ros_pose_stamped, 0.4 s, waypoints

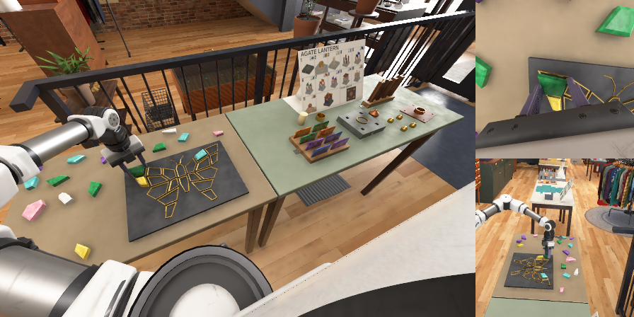R 760 151 43, -1 0 -100, 35 -94 0, 48. Base. Camera 241 -31 574, 59 -26 -76, -40 -92 0
pose: {position: {x: 0.7599, y: 0.1509, z: 0.0427}, orientation: {x: -0.984, y: -0.178, z: 0.003, w: 0.001}}
gripper: {position: 0.0475}
base: {forward: 0.0000, left: 0.0000, turn_left: 0.000}

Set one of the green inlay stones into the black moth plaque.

pose: {position: {x: 0.7598, y: 0.1499, z: 0.0307}, orientation: {x: -0.984, y: -0.178, z: 0.003, w: 0.001}}
gripper: {position: 0.0359}
